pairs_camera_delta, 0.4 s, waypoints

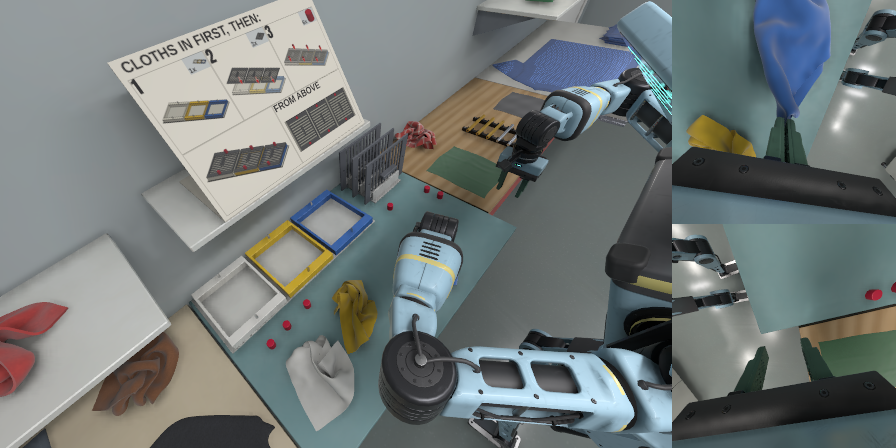R 529 -107 912, 10 65 75, -71 -48 51, 46. L 230 150 785, 8 65 75, 72 49 -50, 2. Base. Camera 821, -9 -64 -76

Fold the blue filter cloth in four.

R: position x=+0 y=+0 z=+0 rotation rx=+0.3 ry=-0.2 rz=-0.2 | L: position x=-27 y=+51 z=+5 rotation rx=-0.3 ry=-0.1 rz=-0.7 grip=-2 | base forward=+0 left=+0 turn_left=+0.0
